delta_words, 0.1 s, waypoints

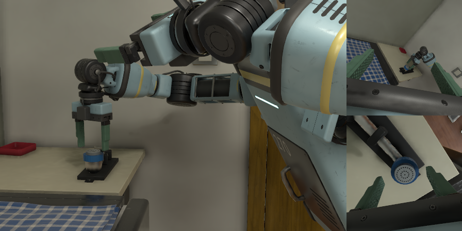R -228 304 1331, 1 100 1, 85 0 -53, 80. L -61 1 732, -66 7 75, 66 -42 62, 110. Base. Camera 1248, 0 16 99, 100 0 0

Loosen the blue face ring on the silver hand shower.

R left 1 down 32 near 4 cw 1 L away 1 tipaway 0 B500500500
